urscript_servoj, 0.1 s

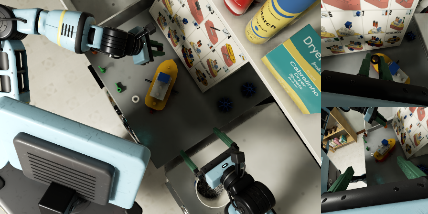R joints 102 43 -30 108 -67 89 -6, 458 -144 317, 5 80 -60, 97 -18 -17, 110. L joints 146 49 -109 110 -93 51 34, 589 168 189, 54 -34 -77, -53 -85 0, 20. Torso joints 379. Base. Camera 405 -33 1069, 5 6 -100, 73 -69 0
servoj([1.7726, 0.7464, -0.5229, 1.8890, -1.1660, 1.5591, -0.0974]) # right
rq_move(0) # right
servoj([2.5528, 0.8490, -1.9029, 1.9174, -1.6281, 0.8875, 0.5853]) # left
rq_move(209) # left
set_torso([0.379])
set_base([0.000, 0.000, 0.0000])

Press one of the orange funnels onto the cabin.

servoj([2.5945, 0.8164, -1.8984, 2.0392, -1.6739, 0.9074, 0.7466]) # left
rq_move(235) # left
set_base([0.000, 0.000, -0.0001])
